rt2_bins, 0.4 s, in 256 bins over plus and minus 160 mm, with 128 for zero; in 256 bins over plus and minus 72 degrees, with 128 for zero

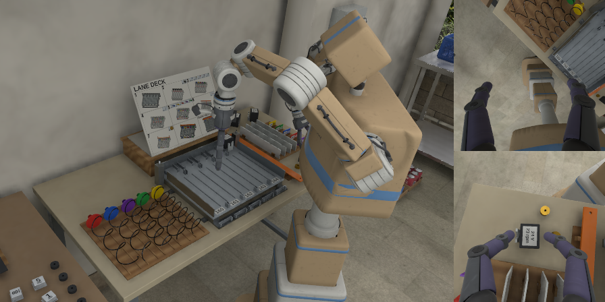R -15 -525 83, -40 30 -87, 61 80 0, 50, tips 0 -34 146, 0 33 146. L 394 112 430, 0 0 -100, 0 -100 0, 126, tips 0 75 146, 0 -74 147. Base. Camera 401 1135 1105, -2 -84 -55, -100 -3 9

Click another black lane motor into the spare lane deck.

0 127 128 124 128 128 129 154 128 128 128 128 128 128 128 128 128 128 128 128 0 128 128 128 128 128 128 128 128 128
